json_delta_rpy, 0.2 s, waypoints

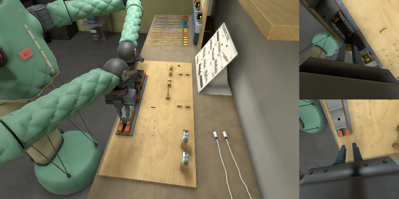R 667 -237 162, 0 0 -100, 100 1 0, 21. L 630 23 99, 0 0 -100, 63 -78 0, 21. Base. Camera 866 -743 720, -13 73 -67, 99 15 -3

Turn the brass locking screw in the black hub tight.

{"right": {"position": {"x": 0.2, "y": 0.1, "z": -0.2}}, "left": {"position": {"x": 0.1, "y": -0.9, "z": -1.3}, "rotation": {"roll": -0.4, "pitch": -0.1, "yaw": -28.5}, "grip": 0.10}}
